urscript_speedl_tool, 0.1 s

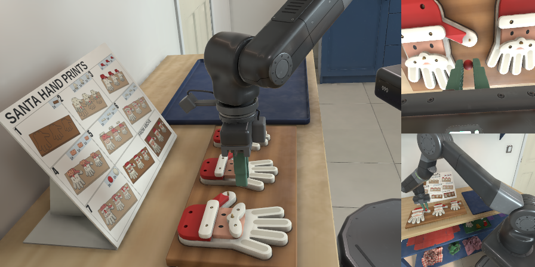R 34 415 623, 0 100 0, 20 0 98, 15. Base. Camera 497, -5 46 89, 99 10 0

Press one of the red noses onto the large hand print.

speedl(in_tool([0.018, -0.191, 0.007, 0.00, 0.00, 0.00]), a=5)
rq_move(232)
set_base([0.000, 0.000, 0.00])
